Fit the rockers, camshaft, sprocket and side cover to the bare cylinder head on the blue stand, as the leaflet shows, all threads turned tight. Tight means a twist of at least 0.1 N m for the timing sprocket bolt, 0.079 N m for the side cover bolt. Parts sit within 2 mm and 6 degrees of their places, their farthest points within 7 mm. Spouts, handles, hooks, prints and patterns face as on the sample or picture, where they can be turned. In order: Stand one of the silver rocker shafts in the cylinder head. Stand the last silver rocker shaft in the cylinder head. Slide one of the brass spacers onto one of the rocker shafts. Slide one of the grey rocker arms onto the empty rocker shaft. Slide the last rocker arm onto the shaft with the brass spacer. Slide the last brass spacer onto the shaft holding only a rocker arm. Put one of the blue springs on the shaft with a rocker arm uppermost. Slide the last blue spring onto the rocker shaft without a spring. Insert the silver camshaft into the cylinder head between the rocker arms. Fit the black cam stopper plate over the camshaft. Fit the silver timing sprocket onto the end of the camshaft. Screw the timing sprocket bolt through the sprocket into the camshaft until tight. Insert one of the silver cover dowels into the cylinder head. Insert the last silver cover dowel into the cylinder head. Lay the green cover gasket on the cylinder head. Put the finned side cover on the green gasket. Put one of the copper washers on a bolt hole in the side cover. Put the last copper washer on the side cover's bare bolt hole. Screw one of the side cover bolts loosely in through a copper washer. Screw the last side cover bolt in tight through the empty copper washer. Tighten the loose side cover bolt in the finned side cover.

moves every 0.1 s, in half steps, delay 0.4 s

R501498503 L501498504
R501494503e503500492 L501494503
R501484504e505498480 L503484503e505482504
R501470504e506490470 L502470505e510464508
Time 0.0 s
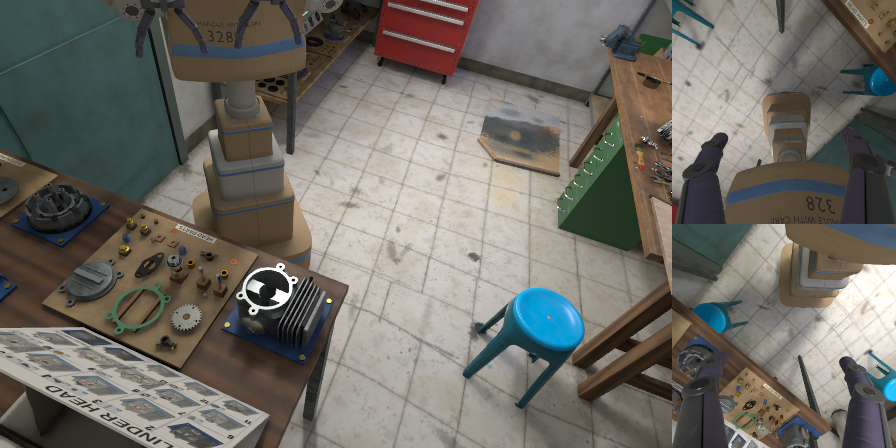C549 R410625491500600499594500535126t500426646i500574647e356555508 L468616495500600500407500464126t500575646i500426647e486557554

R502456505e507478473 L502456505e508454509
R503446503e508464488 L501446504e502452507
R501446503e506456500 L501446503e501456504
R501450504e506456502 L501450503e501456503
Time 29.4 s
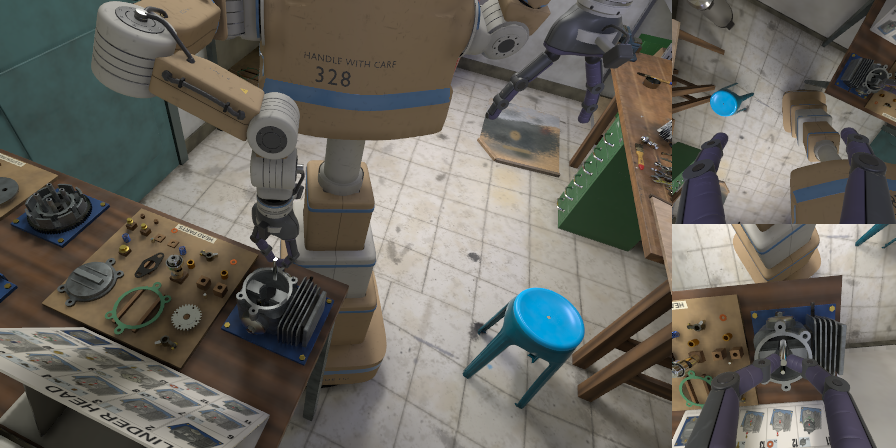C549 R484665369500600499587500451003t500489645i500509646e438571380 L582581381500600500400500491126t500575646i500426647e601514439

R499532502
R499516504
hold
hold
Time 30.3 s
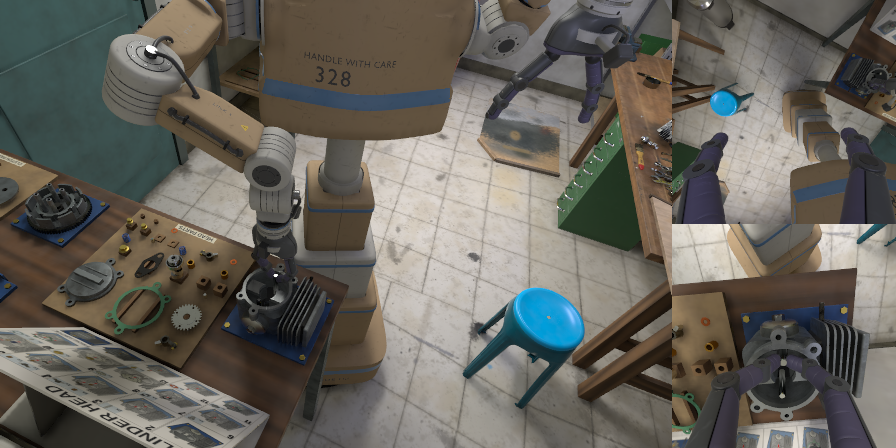C549 R484679369502600499587498451003t500489645i500509646e438581379 L582581381500600500400500491126t500575646i500426647e601514439

R501508503
hold
R499498502
hold
hold
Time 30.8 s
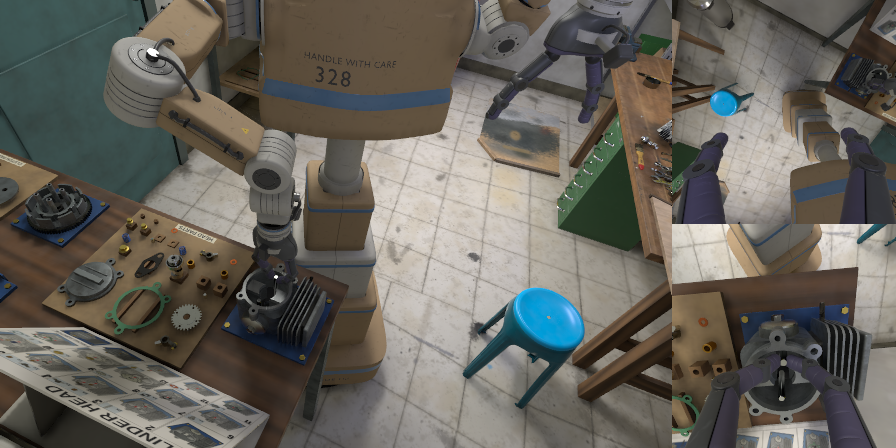C549 R484680368502600499587498451003t500489645i500509646e439582379 L582581381500600500400500491126t500575646i500426647e601514439

Rt500514494i500479490
Rt500504499i500493498
Rt500499500i500501500
Rt500497500i500503500
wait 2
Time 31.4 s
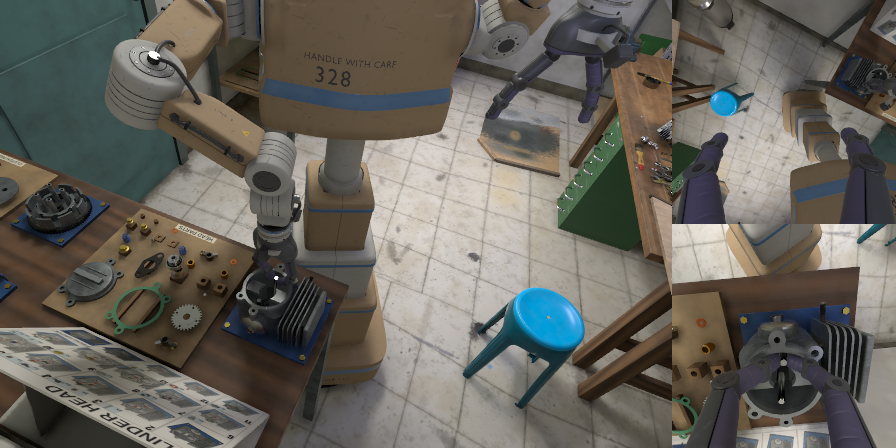C549 R484681368502600499587498451004t500489645i500509646e439582379 L582581381500600500400500491126t500575646i500426647e601514439

R501496503t500501499
R501484503
R501472503t500501500
R499468502i500502500
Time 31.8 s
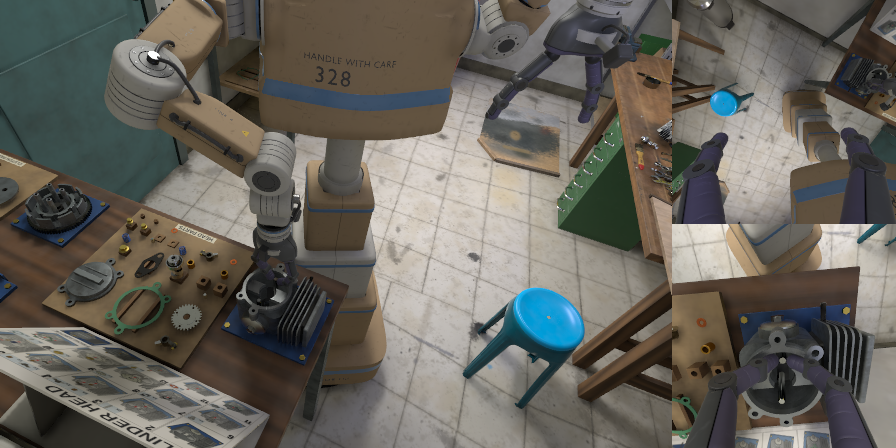C549 R484681368502600499587498451009t500485646i500511646e439582379 L582581381500600500400500491126t500575646i500426647e601514439

R499472504t500499501i500502500
R499482504i500502500
Rt500498500
Rt500499500
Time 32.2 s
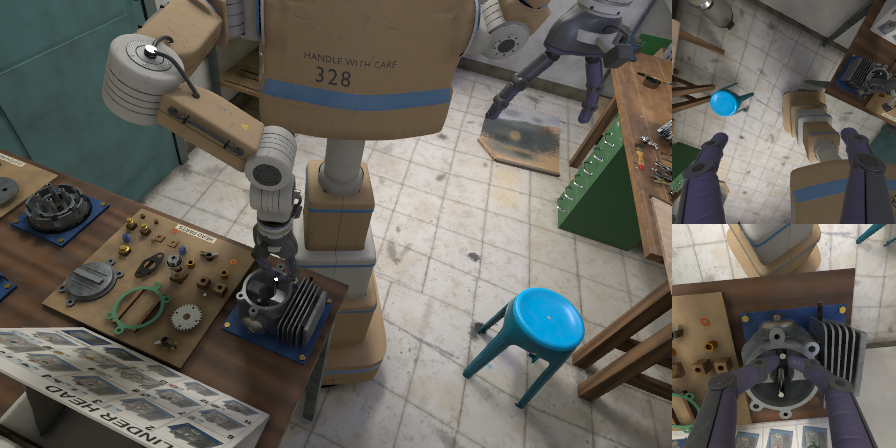C549 R484678368502600499587498451009t500487645i500512646e438580379 L582581381500600500400500491126t500575646i500426647e601514439

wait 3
Rt500496502i500504502
Rt500481506i500520505
Rt500464505i500540504
Rt500451499i500550499
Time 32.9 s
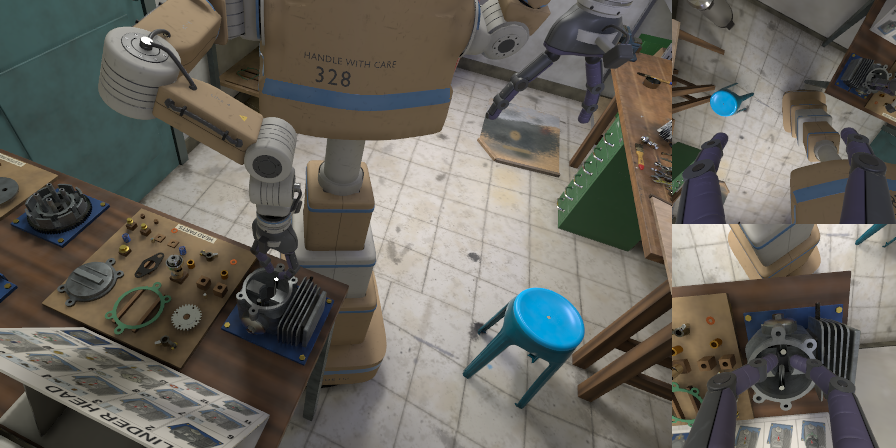C549 R484675369502600499587498451013t500485646i500514646e438578379 L582581381500600500400500491126t500575646i500426647e601514439

Rt500463495i500540495
Rt500477495i500523495
Rt500491497
hold
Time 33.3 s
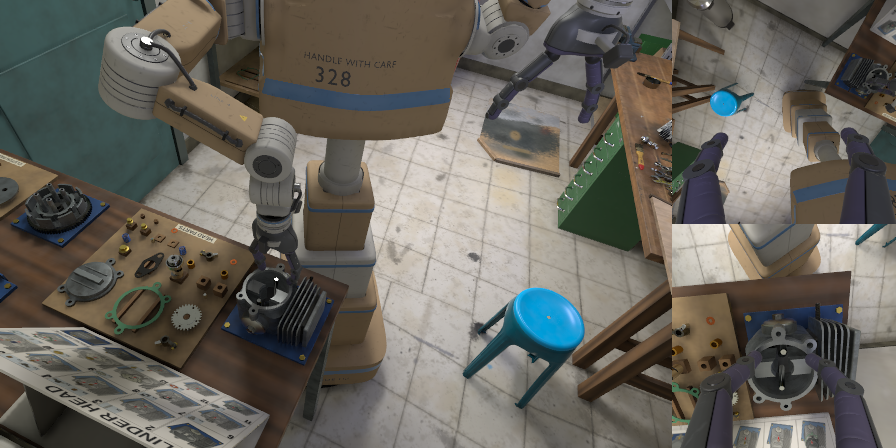C549 R484675369502600499587498451069t500457652i500542652e438578379 L582581381500600500400500491126t500575646i500426647e601514439

Rt500500499i500500499
R497488503t500513500i500489500e504490501
R492474506i500489500e490478503
R467476516t500511500i500489500e470480509
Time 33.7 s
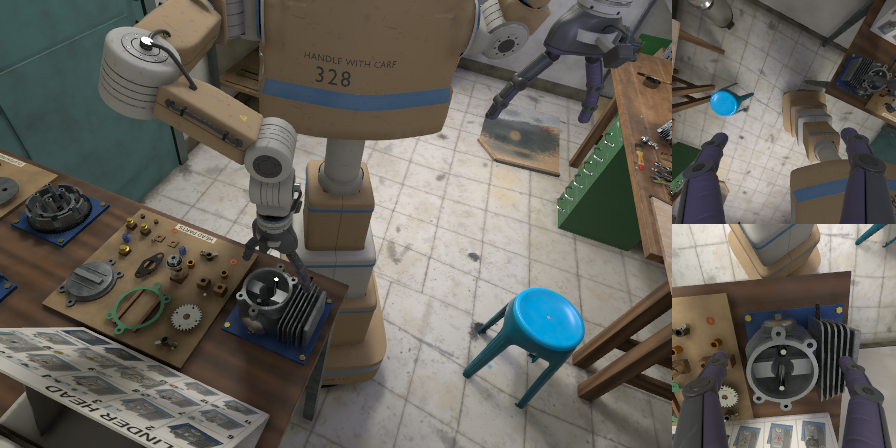C549 R484675369502600499587498451126t500426646i500573647e438578379 L582581381500600500400500491126t500575646i500426647e601514439

R433492530500502500500t500507499i500490499
R409504536502504501500i500490500
R399510541t500505500i500489500
R403522543501502503500t500506500i500488499
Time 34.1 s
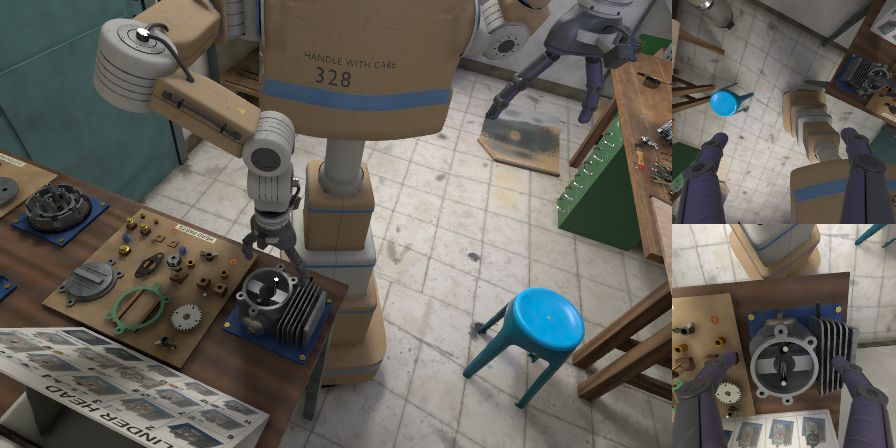C549 R483672369502600499587498451108t500438647i500563647e437576380 L582581381500600500400500492126t500575646i500426647e601514439

R416540536t500507500i500489495
R445558525501504503500t500508500i500488490
R475570512t500508499i500487486e492544504
R495564502t500508496i500489489e513542494
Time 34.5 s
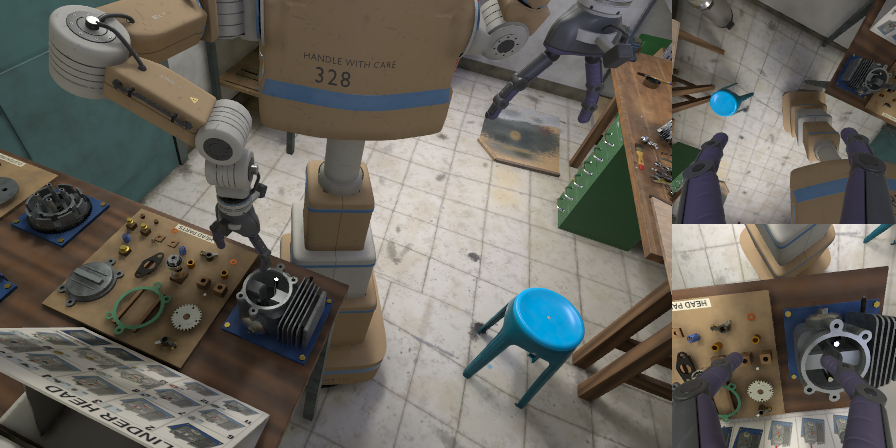C549 R463674377501600499586498450089t500445646i500550647e420576385 L582581381500600500400500491126t500575646i500426647e601514439

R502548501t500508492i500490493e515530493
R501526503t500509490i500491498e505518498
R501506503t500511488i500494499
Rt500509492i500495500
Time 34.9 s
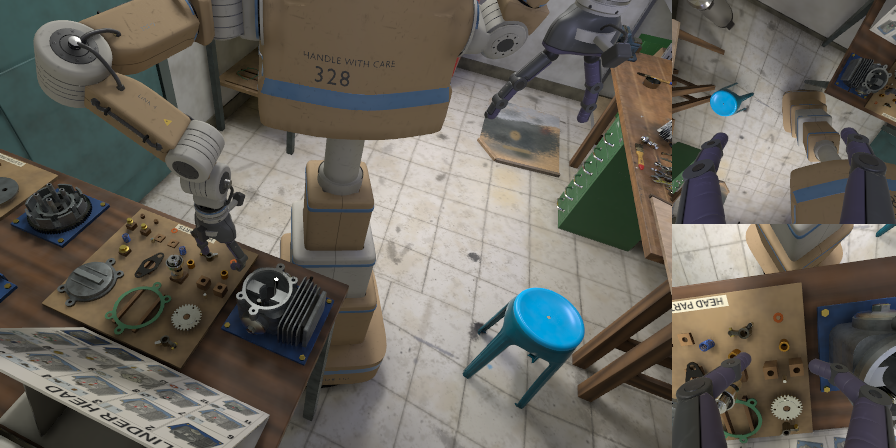C549 R453687381500600500585500448061t500455645i500533635e411583390 L582580381500600500400500491126t500575646i500426647e601514439

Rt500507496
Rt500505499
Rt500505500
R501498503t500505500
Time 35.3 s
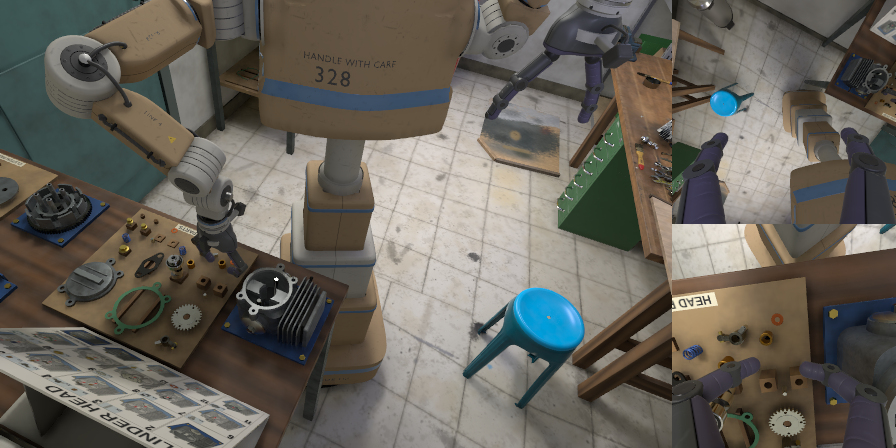C549 R454692380500600500585500448038t500468632i500523631e412588389 L582581381500600500400500491126t500575646i500426647e601514439

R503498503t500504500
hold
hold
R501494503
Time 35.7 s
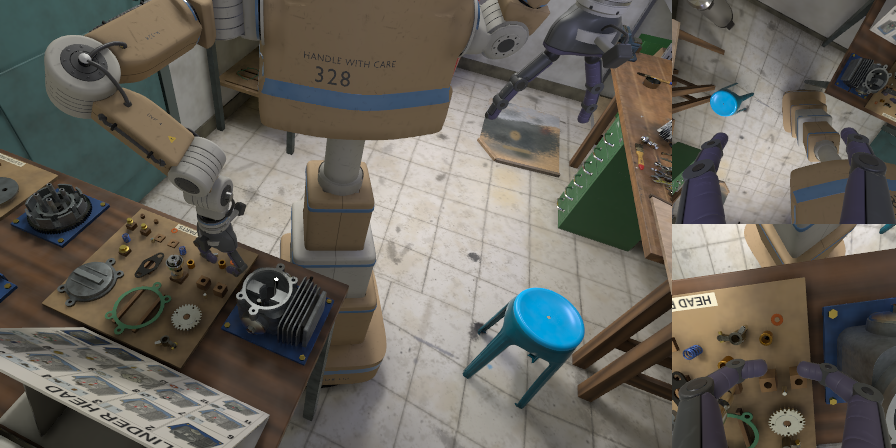C549 R454692380500600500585500448029t500475630i500521631e412588389 L582581381500600500400500491126t500575646i500426647e601514439

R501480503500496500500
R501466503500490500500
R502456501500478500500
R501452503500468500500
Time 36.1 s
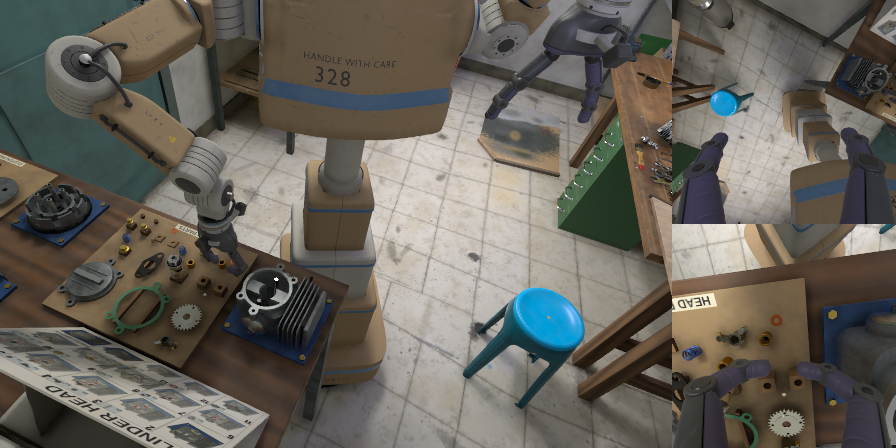C549 R454692381500600500585500448026t500478630i500521631e413588389 L582581381500600500400500491126t500575646i500426647e601514439

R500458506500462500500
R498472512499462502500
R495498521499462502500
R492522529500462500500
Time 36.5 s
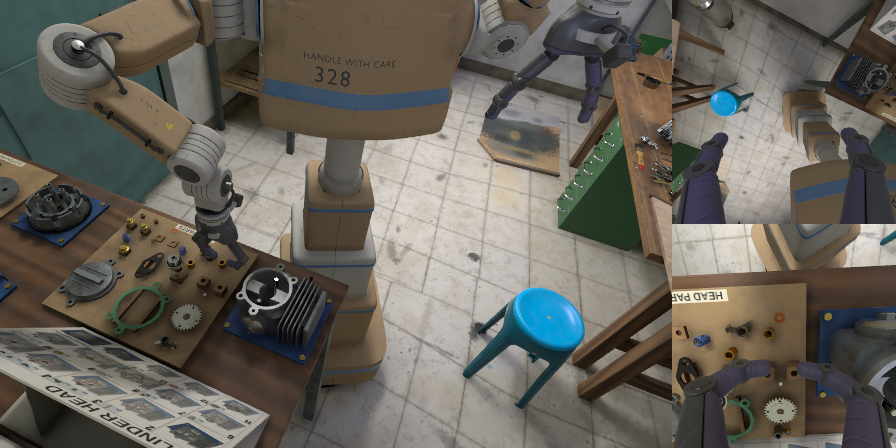C549 R454685380500600500591500458026t500478630i500521631e411584389 L582581381500600500400500491126t500575646i500426647e601514439

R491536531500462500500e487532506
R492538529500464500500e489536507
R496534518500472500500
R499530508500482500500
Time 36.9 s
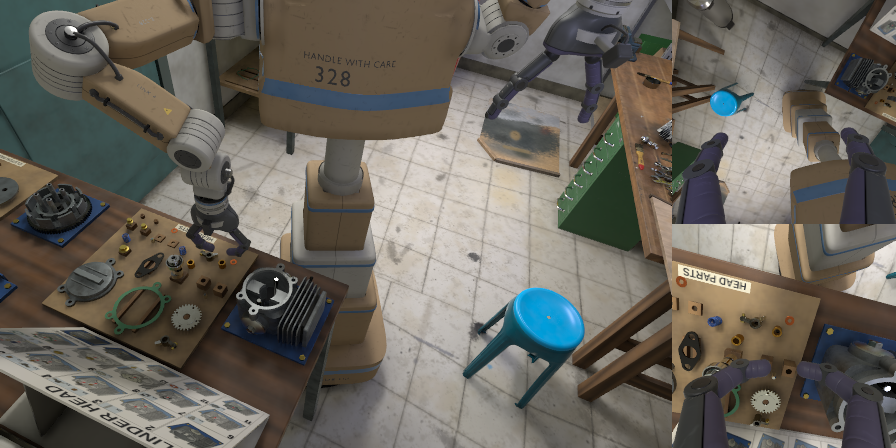C549 R453682383500600499599500485026t500478630i500521631e410580390 L582581381500600500400500491126t500575646i500426647e601514439

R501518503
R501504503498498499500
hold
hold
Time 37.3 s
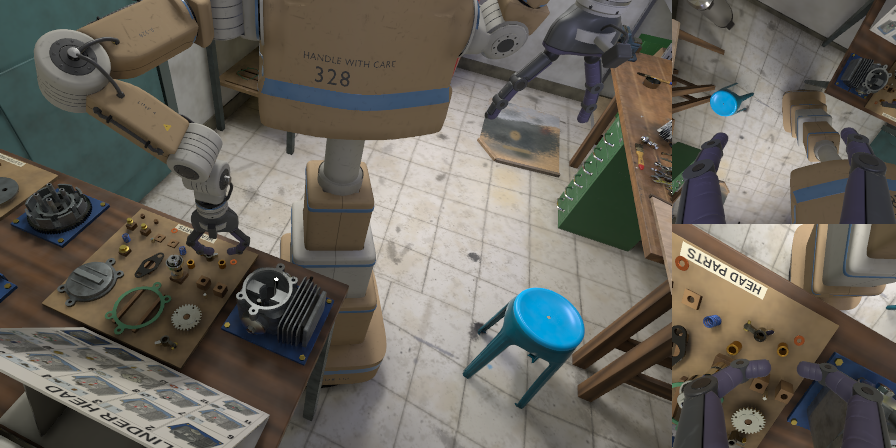C549 R451690388500600500600500508026t500478630i500521631e409587391 L582581381500600500400500491126t500575646i500426647e601514439

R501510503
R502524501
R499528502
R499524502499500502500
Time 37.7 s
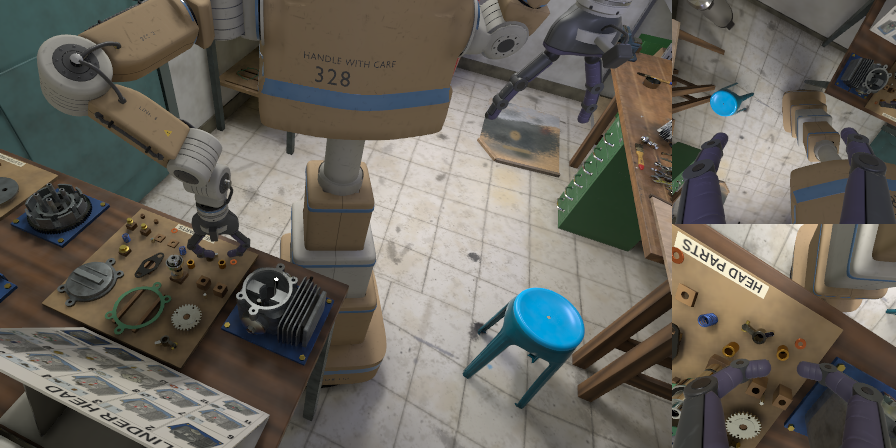C549 R451692388500600499599500510026t500478630i500521631e409589392 L582581381500600500400500491126t500575646i500426647e601514439

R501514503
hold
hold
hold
